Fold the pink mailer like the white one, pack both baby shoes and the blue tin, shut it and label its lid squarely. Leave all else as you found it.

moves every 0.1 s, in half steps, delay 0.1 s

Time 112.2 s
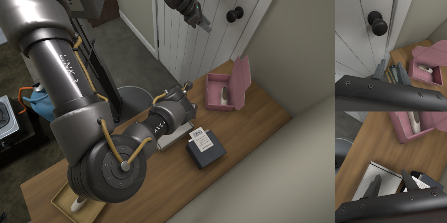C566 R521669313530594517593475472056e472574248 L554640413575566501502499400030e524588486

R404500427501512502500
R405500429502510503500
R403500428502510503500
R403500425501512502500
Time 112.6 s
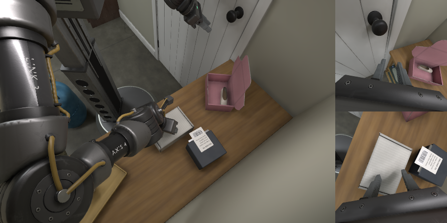C566 R502669298530594515591477464056e455564241 L554640413575566501502499400030e524588486

R403500425501512502500
R404500427501512502500
R404500427501512502500
R403500428502512503500
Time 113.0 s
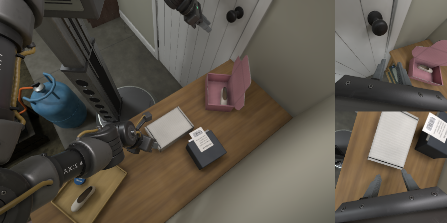C566 R483669283530595513588479457056e443553237 L554640413575566501502499400030e524588486

R403500428502510503500
R404500427501510502500
R404500427501512502500
R403500425501512502500
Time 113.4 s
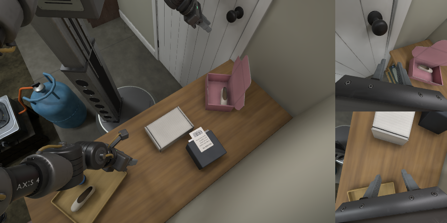C566 R464669269529595512584481450056e437544236 L554640413575566501502499400030e524588486

R404502427501512502500
R404504427501512502500
R405508429502512503500
R404516427500512504500
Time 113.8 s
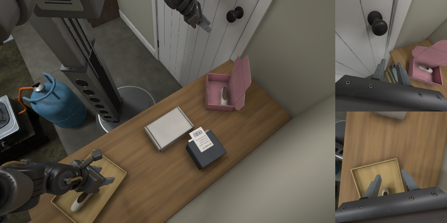C566 R446670254529595511580482443056e435543236 L554640413575566501502499400030e524588486

R406522430499512503500
R405528429501512502500
R410528433501510502500
R444518457
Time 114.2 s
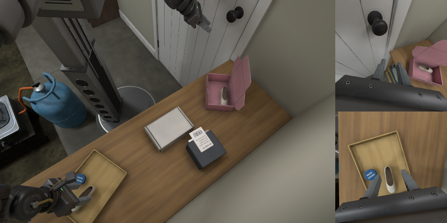C566 R427674240528596510576485437056e433553238 L554640413575566501502499400030e524588486

R476508484
hold
hold
R503498501500502500500
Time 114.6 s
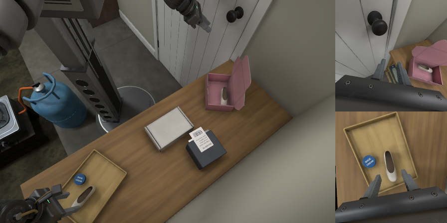C566 R422676236527596509575485435056e432556238 L554640413575566501502499400030e524588486

hold
hold
hold
R511528507498498501500e509526504
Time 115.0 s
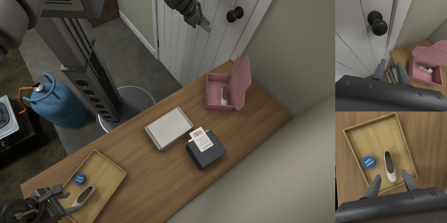C566 R422676236528596509574485435056e432555238 L554640413575566501502499400030e524588486

R521554511497496499500
R524564513
R515552505
R509532504
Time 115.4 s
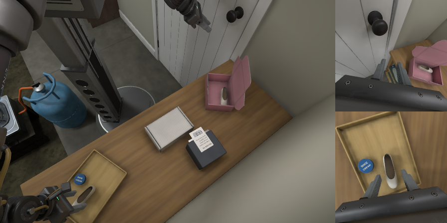C566 R425685237528596509575484436056e434565240 L554640413575566501502499400030e524588486

hold
hold
R499498503500500500471
hold
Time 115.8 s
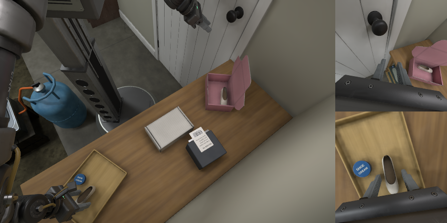C566 R426688238528596508575484436056e434566240 L554640413575566501502499400030e524588486

R500500500
hold
hold
hold
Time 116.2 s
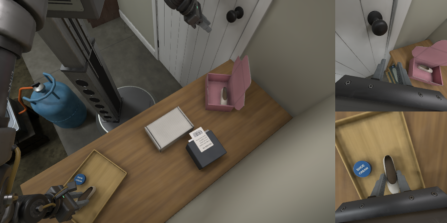C566 R426688238528596509575484436030e434566240 L554640413575566501502499400030e524588486

hold
R500500500500498500497
hold
hold
hold
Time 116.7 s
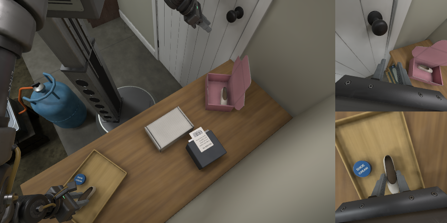C566 R426688238528596509576484437029e434566240 L554640413575566501502499400030e524588486

hold
R501456502
R510416508
R534408526501496502500
R563432553501492502500
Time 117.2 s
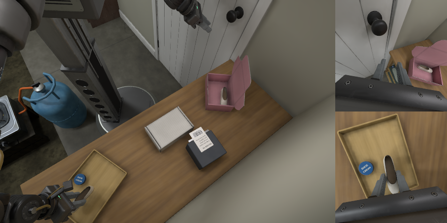C566 R428676240527596509576484437029e434552237 L554640413575566501502499400030e524588486

R584454569502490503500
R591464573502488503500
R593474572504488502500
R594482574504488502500
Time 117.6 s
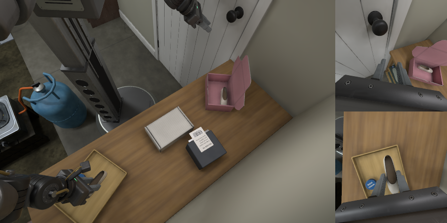C566 R446669254524596512581486443029e435540236 L554640413575566501502499400030e524588486

R592492575504488502500
R595496576502488503500
R595500576502488503500
R598500576501488502500
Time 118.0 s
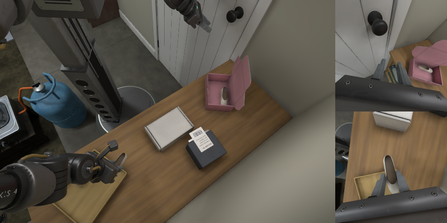C566 R464668268521597515586489450029e437542236 L554640413575566501502499400030e524588486

R596500578502488503500
R592500575502488503500
R593500577502488503500
R593500577501488502500
